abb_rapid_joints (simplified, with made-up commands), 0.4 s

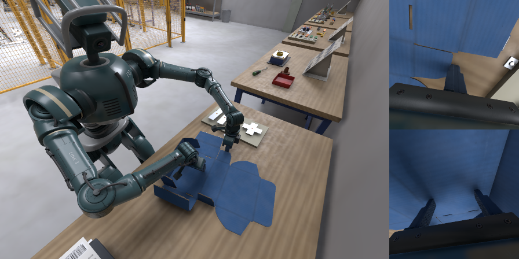R joints 71 24 -88 93 83 -62 -26, 446 24 18, -1 42 -91, -100 -3 0, 84. L joints 80 31 -95 72 84 -80 43, 553 202 12, 0 3 -100, -2 100 3, 0. Torso joints 335. Base. Camera 632 -442 697, -29 69 -67, 90 43 5
T_ROB_R: MoveAbsJ [71.1,24.0,-87.9,92.9,82.9,-62.3,-25.7], v10, fine, tool0;
T_ROB_R: g_MoveTo 84.0;
T_ROB_L: MoveAbsJ [80.2,31.4,-94.6,71.8,83.7,-79.7,42.8], v10, fine, tool0;
T_ROB_L: g_MoveTo 0.0;
Set_torso [335.1];
Set_base [0.0,0.0,0.0];

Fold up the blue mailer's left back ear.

T_ROB_R: MoveAbsJ [70.4,24.0,-88.8,93.0,81.1,-61.3,-25.0], v20, fine, tool0;
T_ROB_R: g_MoveTo 84.2;
T_ROB_L: MoveAbsJ [81.1,31.6,-93.7,72.7,84.5,-80.7,42.8], v30, fine, tool0;
T_ROB_L: g_MoveTo 0.4;
Set_base [-0.1,-0.1,0.0];
